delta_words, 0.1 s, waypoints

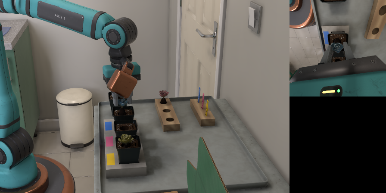R -76 529 1151, 0 100 0, 95 0 32, 35. Camera 651, 0 41 91, 100 1 0

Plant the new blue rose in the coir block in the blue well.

R left 1 down 18 near 1 tipaway 0 close 1
